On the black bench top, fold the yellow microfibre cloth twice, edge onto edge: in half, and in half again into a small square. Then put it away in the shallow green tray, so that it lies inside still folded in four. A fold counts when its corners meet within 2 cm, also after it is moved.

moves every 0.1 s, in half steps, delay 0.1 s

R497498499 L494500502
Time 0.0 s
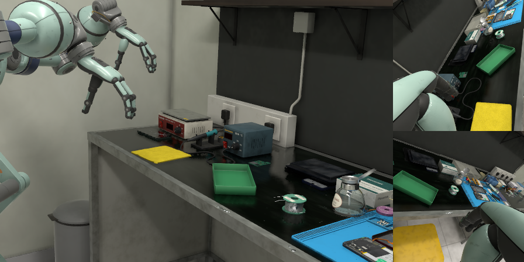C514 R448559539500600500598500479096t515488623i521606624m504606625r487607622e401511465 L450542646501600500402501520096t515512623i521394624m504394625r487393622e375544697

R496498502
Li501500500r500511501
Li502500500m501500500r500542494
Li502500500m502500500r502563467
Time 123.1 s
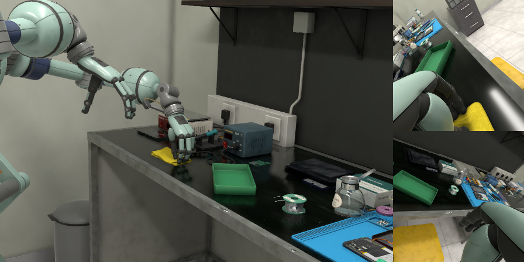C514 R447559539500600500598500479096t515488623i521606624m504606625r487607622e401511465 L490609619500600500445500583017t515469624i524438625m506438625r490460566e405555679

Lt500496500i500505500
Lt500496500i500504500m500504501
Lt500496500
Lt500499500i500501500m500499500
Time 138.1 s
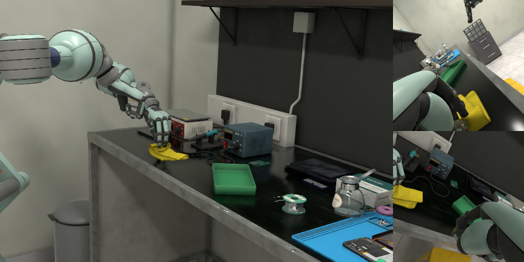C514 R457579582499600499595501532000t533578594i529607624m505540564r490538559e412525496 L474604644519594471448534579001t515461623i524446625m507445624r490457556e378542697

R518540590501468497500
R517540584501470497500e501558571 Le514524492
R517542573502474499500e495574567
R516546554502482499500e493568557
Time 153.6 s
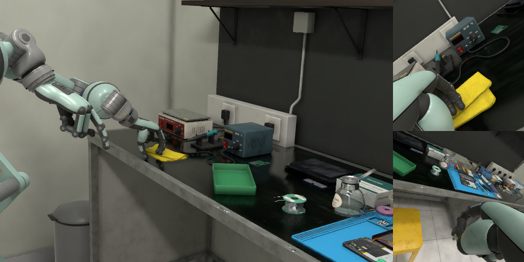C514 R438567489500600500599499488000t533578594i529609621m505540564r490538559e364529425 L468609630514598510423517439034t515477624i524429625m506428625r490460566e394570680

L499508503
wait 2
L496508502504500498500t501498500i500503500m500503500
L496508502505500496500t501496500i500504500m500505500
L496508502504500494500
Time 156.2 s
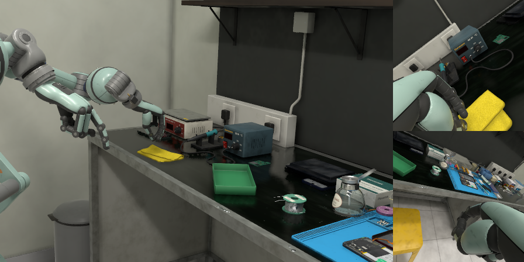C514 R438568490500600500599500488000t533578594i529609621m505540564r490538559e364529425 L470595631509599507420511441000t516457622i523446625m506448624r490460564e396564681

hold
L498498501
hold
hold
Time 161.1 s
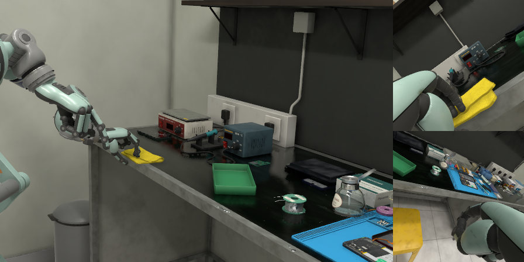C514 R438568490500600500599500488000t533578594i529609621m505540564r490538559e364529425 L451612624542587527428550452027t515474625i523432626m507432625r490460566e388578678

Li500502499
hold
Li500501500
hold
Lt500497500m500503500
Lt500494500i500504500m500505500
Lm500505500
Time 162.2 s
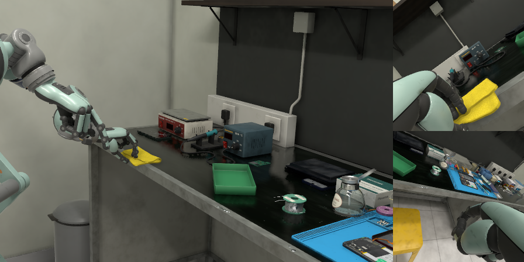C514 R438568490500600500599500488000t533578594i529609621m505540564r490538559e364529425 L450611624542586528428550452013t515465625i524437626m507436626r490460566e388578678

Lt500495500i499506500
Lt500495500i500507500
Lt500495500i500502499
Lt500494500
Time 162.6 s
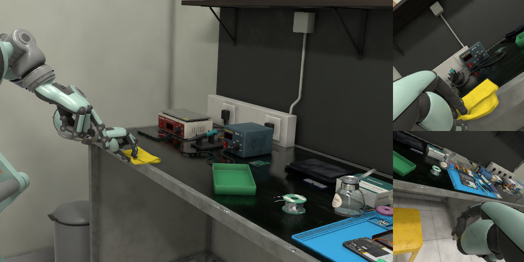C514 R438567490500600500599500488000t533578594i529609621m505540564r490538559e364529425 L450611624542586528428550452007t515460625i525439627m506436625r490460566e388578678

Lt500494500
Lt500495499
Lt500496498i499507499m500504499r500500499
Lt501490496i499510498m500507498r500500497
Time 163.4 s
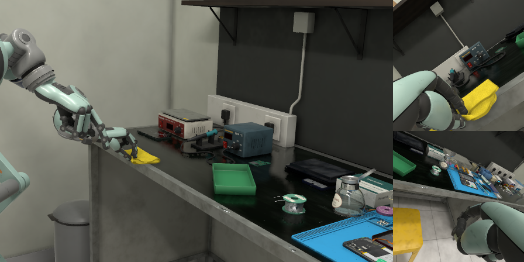C514 R438568490500600500599500488000t533578594i529609621m505540564r490538559e364529425 L450611624542586527428550452000t515454625i524440626m507438625r490460562e388578678

L504500505r500500497
L507498506r500499497
L508498508
L505496507r500499498
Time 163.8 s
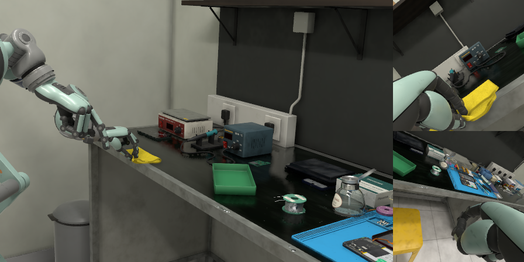C514 R438568490500600500599500488000t533578594i529609621m505540564r490538559e364529425 L452611624542587527428550452000t515455625i524440626m507439626r490459558e388577679

L502496506r500499498
L502498504
L501498502r500499499
Lr500499499
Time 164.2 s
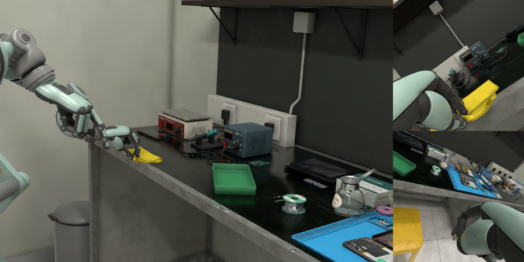C514 R438568490500600500599500488000t533578594i529609621m505540564r490538559e364529425 L452610625542587527428550452000t515455625i524441626m507439626r490458556e388576679

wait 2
L498496501
L499492503
L501484502499500503500
L502478504
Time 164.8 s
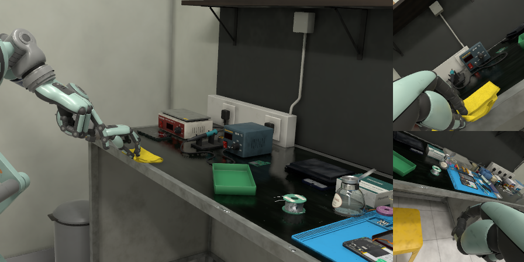C514 R438568490500600500599500488000t533578594i529609621m505540564r490538559e364529425 L453609625541587527427549452000t515455625i524441626m507439626r490457556e389576680

L502474506497500503500
L505472507496500506500
L510470509495500509500
L516470513493500509500
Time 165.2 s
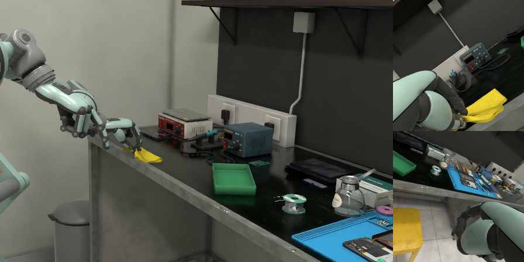C514 R438568490500600500599500488000t533578594i529609621m505540564r490538559e364529425 L454603626537589525425545451000t515455625i524441626m507439626r490457556e390572681

L521468515491500510500
L523468519492500512500e515472505
L522468517492500512500
L520472516493500509500
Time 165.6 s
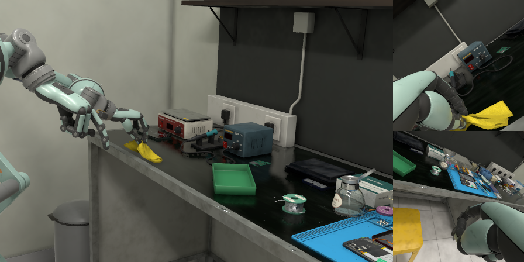C514 R438567490500600500599500488000t533578594i529609621m505540564r490538559e364529425 L459597629529594519422535448000t515455625i524441626m507439625r490457556e391565684

L514480512494500507500
L508486508498500505500
hold
hold
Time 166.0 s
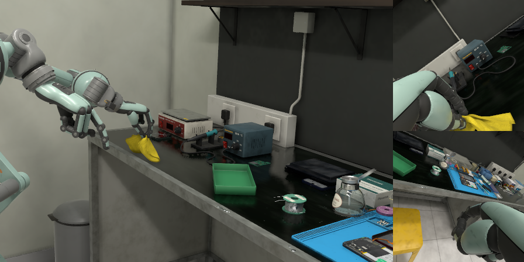C514 R438568490500600500599500488000t533578594i529609621m505540564r490538559e364529425 L461594631526595517421531448000t515455625i524441626m507439625r490457556e391563685

hold
hold
hold
hold
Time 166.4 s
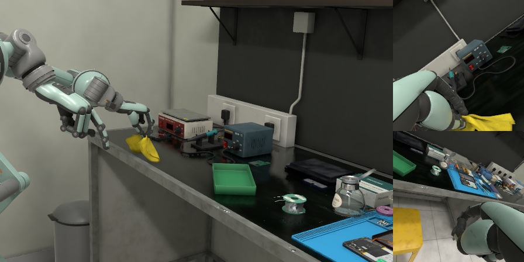C514 R438568490500600500599500488000t533578594i529609621m505540564r490538559e364529425 L461594631526595517421531448000t515455625i524441626m507439625r490457556e391563685

L500492504497500503500
L502482506495500509500
L508466508491500515500
L510456509487500521500
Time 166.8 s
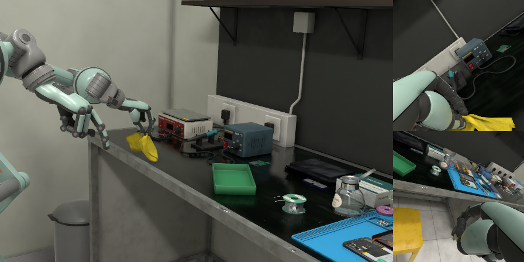C514 R438568490500600500599500488000t533578594i529609621m505540564r490538559e364529425 L462591631520597514419524447000t515455625i524441626m507439625r490457556e392561685

L513446510484500524500
L514440512483500527500
L514438512481500527500e536482483
L514440512481500527500e539470484
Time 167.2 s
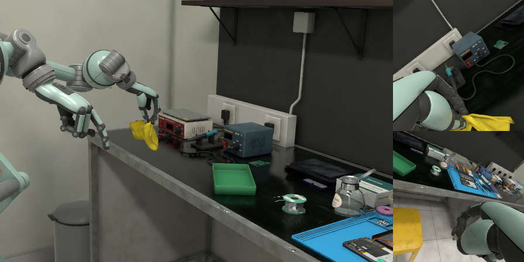C514 R438568490500600500599500488000t533578594i529609621m505540564r490538559e364529425 L465579633501600501416502445000t514455625i524441626m507439625r490457556e396556685

L511446511483500527500t502486495e537470485
L510452509486500523500e537476480
L507462506487500516500e533482480
L502476506491500510500e525490483
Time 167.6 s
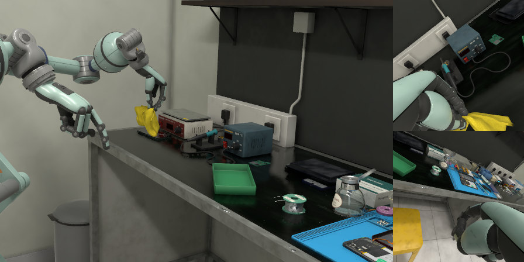C514 R438567490500600500599500488000t533578594i529609621m505540564r490538559e364529425 L467569634485598490418482446000t514455625i524442626m507440625r490457556e400548684

L500488504e520498485
hold
L496498500500500500500
hold
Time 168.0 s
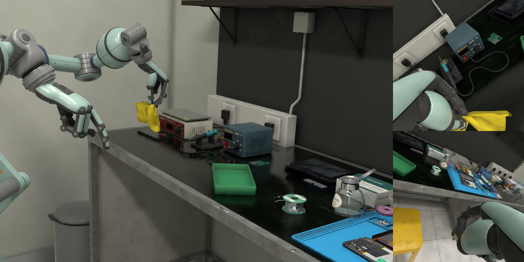C514 R438568490500600500599500488000t533578594i529609621m505540564r490538559e364529425 L467568635483598489418479446000t514455625i524442626m507440625r490457556e401547684

hold
L498500501
hold
hold
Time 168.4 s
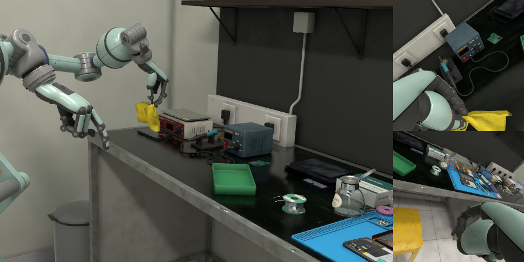C514 R438568490500600500599500488000t533578594i529609621m505540564r490538559e364529425 L467568635483598489418479446000t514455625i524442626m507440625r490457556e401547684

hold
hold
hold
hold
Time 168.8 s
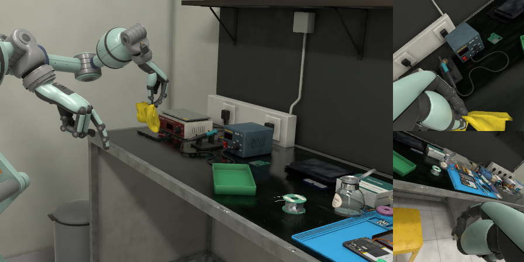C514 R438568490500600500599500488000t533578594i529609621m505540564r490538559e364529425 L467568635483598489418479446000t514455625i524442626m507440625r490457556e401547684

hold
hold
hold
hold
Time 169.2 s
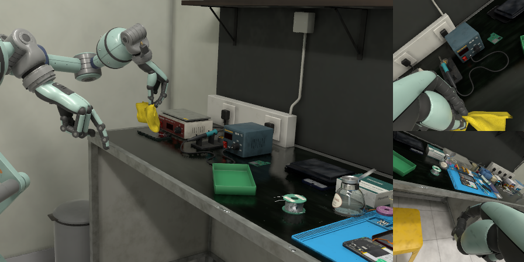C514 R438568490500600500599500488000t533578594i529609621m505540564r490538559e364529425 L467568634483598489418479446000t514455625i524442626m507440625r490457556e401547684

hold
hold
hold
L502506506
L511516511501500497500e510502492
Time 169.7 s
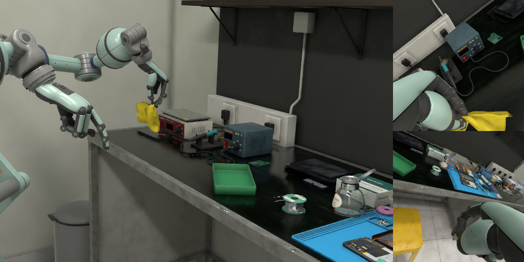C514 R438568490500600500599500488000t533578594i529609621m505540564r490538559e364529425 L467568635483598489418479446000t514455625i524442626m507440625r490457556e401547684

L523532519502500495500e507498495
L532544526503500492500e506508493
L537552528505500491500e509518490
L537556528505500491500
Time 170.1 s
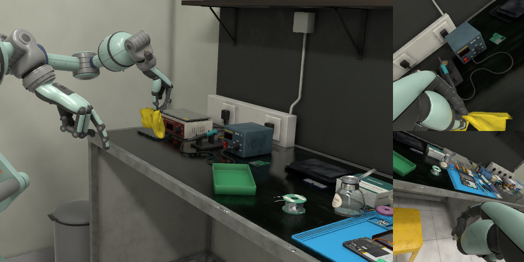C514 R438568490500600500599500488000t533578594i529609621m505540564r490538559e364529425 L473576639486599491417483446000t514455625i524442626m507440625r490457556e398547686

L529554523505500491500
L517548515504500494500
L498538501
L481532491501500497500
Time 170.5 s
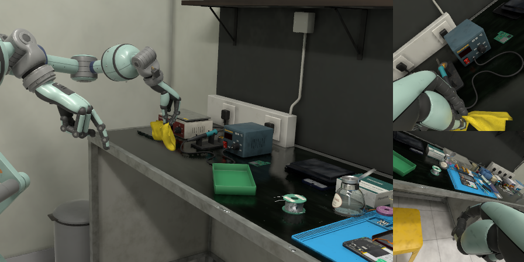C514 R438568490500600500599500488000t533578594i529609621m505540564r490538559e364529425 L479587643490599494417489446000t514455625i524442626m507440625r490457556e397550686

L470522484
L466514480
L462506477
L460504477
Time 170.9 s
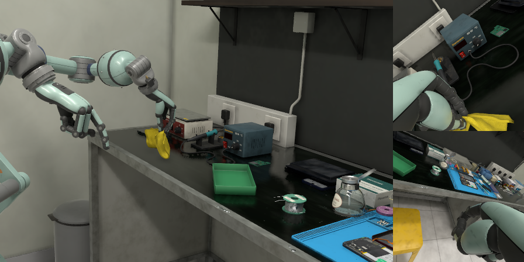C514 R438568490500600500599500488000t533578594i529609621m505540564r490538559e364529425 L473591639491599495417490446000t514455625i524442626m507440625r490457556e395550687

L463504479
L466504480
L472502485
L481500491
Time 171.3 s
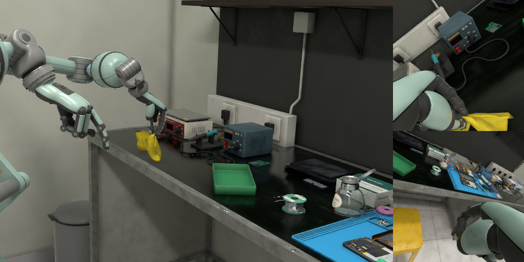C514 R438568490500600500599500488000t533578594i529609621m505540564r490538559e364529425 L466593634491599495417490446000t514455625i524442626m507440625r490457556e394550688

hold
hold
L496498502
hold
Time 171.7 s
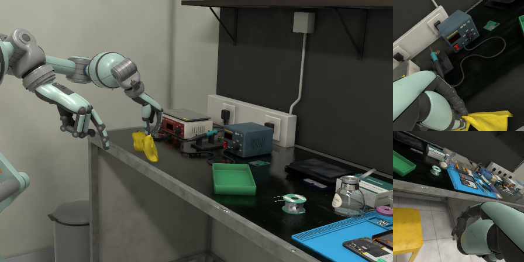C514 R438568490500600500599500488000t533578594i529609621m505540564r490538559e364529425 L465593633491599495417490446000t514455625i524442626m507440625r490457556e394550688

hold
hold
hold
hold
hold
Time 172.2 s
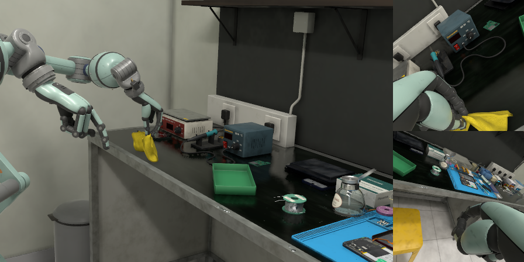C514 R438568490500600500599500488000t533578594i529609621m505540564r490538559e364529425 L465593633491599495417490446000t514455625i524442626m507440625r490457556e394550688

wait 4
L496500500
L495502498
L490506496
L487510495
L484512494
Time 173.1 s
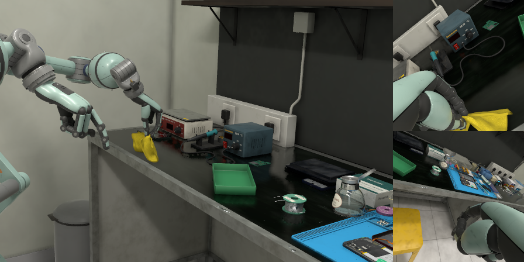C514 R438568490500600500599500488000t533578594i529609621m505540564r490538559e364529425 L463594632491599495417490446000t514455625i524442626m507440625r490457556e393551688

L484512492
L484512492
L486510493
L490508496
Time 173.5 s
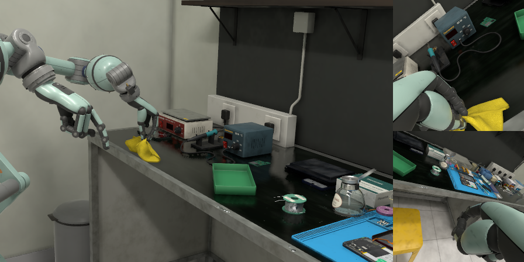C514 R438568490500600500599500488000t533578594i529609621m505540564r490538559e364529425 L461597631491599495417490446000t514455625i524442626m507440625r490457556e393552688

L492506497
hold
hold
L496498502
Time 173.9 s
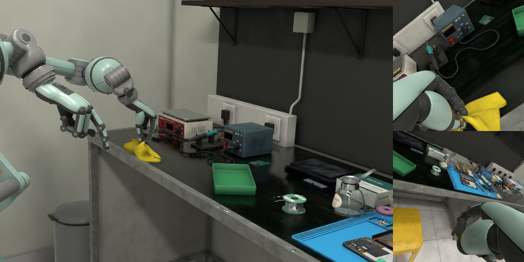C514 R438568490500600500599500488000t533578594i529609621m505540564r490538559e364529425 L460598630491599495417490446000t514455625i524442626m507440625r490457556e393552688

hold
L499496503
L504490505
L510484509
L517474515
L523468519
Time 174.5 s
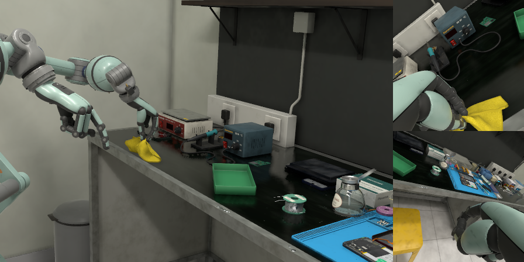C514 R438568490500600500599500488000t533578594i529609621m505540564r490538559e364529425 L462595632491599495417489446000t514455625i524442626m507440625r490457556e393551688

L531474522
L537484526
L539492527
L538496530
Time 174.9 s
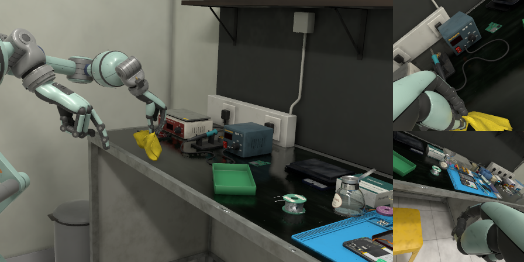C514 R438568490500600500599500488000t533578594i529609621m505540564r490538559e364529425 L470591637491599494417489446000t514455625i524442626m507440625r490457556e395550687

L536498529
L531500522
L515506511
L498514501
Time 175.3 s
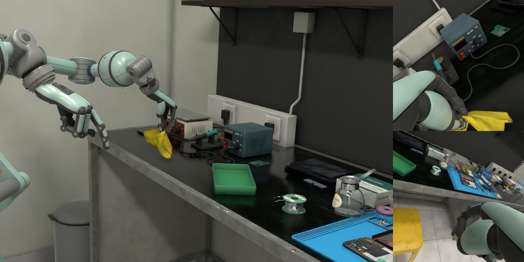C514 R438568490500600500599500488000t533578594i529609621m505540564r490538559e364529425 L476592641491599494417489446000t514455625i524442626m507440625r490457556e396551686

L487518495
L482520492
L487518495499498503500e514510488
L496514500496498506500
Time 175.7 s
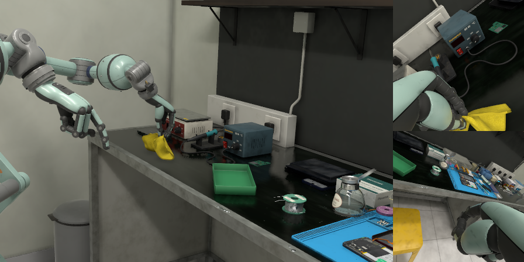C514 R438567490500600500599500488000t533578594i529609621m505540564r490538559e364529425 L474596640490599494417489445000t514455625i524442626m507440625r490457556e395552687

L508506508491500510500
L514504512488500514500
L515500511490500513500
L510498509493500509500
